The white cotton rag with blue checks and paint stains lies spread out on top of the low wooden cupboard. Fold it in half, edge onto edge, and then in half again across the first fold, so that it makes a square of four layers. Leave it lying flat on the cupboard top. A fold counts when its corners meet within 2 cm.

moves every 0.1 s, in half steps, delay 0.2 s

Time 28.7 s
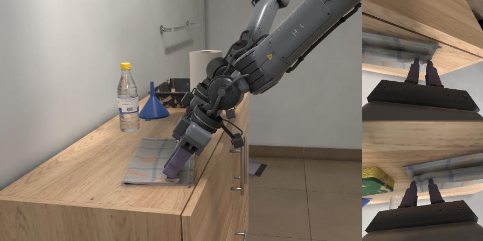C514 R494583535441581504494500400043e572488585 L490583468441581504494500400035e575481424

hold
L500500500
hold
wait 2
R514488507498500498500 L512488495500502496500
R527476511498502494500 L527474487498502492500
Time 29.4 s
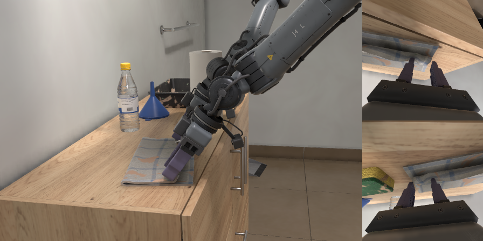C514 R495583535441581504494500400043e572488585 L490583468441580504494500400042e575481424

R538466510499500486500 L537466486499500486500
R536462506499500482500 L533462490499500482500e516476467
R518476505499500488500 L518474495499500488500e488488457
R504492500 Le462502452
Le448506451
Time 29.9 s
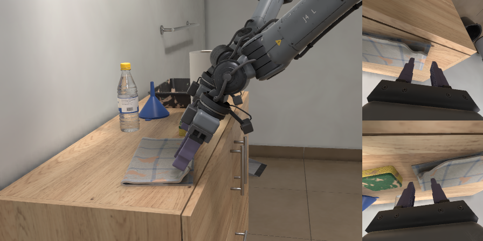C514 R503575537451587503493499400043e577483592 L498575465451587503493500400042e578475415

Le444506455
R500502500 Le444504459
Le444504463
Le443504467
Le443502471
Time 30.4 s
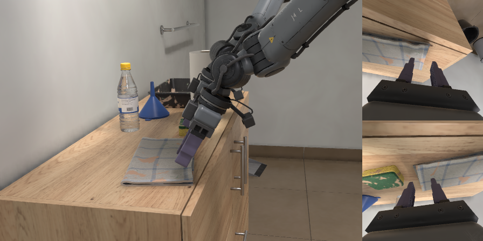C514 R502575537451587503493499400043e577483592 L498575465450587503493500400042e563477403

R502498502 L500498504500500498492e445504479
R519490515501500488500 L498484542500500492500e464516508
R541482532499500476500 L498470590499500484500e484534547
R552480547498500468500 L492472624499500478500e486550581
R554486547498500464500 L484482627499500476500e477554601
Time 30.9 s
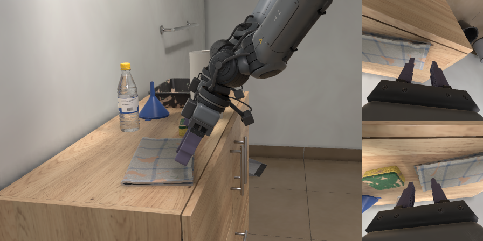C514 R507573540459591503493500400043e579481596 L497572474456590503493500400042e551481404

R552492543498500464500 L478490623499500476500e469550611
R552496543498500464500 L478496623497500474500e462542618
R554500549498500466500 L478500627497500474500e462530626
R552500549497500470500 L478502625499500474500e466518629
R548502544499500480500 L481508615499500474500
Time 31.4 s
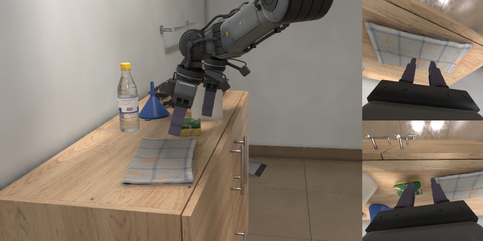C514 R521571553491600501493500400043e587473604 L492569510478598501493500400034e543493435

R542504540 L483510605499500476500
R531504531 L488508582499500480500
R519502521 L493506554499500484500
R510502506 L497504522
L500502506500500498500
